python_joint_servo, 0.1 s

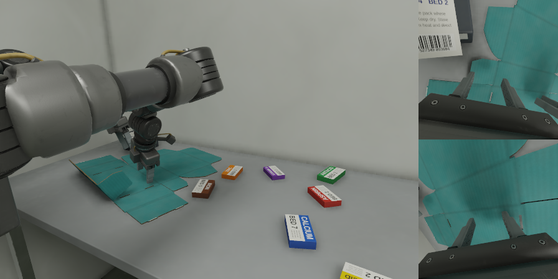R joints 95 15 -110 90 -49 -5 11, 600 -31 29, 25 32 -91, -39 -83 -40, 60. L joints 99 8 -125 47 -50 32 -61, 730 146 64, 16 -27 -95, -40 -90 18, 60. Torso joints 635. Base. Camera -77 -608 403, 86 42 -29, 43 -90 -4
right.servo_j([1.654, 0.258, -1.916, 1.571, -0.860, -0.087, 0.198])
right.gripper.move(0.060)
left.servo_j([1.720, 0.143, -2.175, 0.820, -0.864, 0.566, -1.057])
left.gripper.move(0.060)
torso.move(0.635)
base.move(0.000, 0.000, 0.000)

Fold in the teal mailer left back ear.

right.servo_j([1.643, 0.260, -1.919, 1.566, -0.848, -0.092, 0.189])
left.servo_j([1.696, 0.137, -2.206, 0.761, -0.846, 0.597, -1.086])
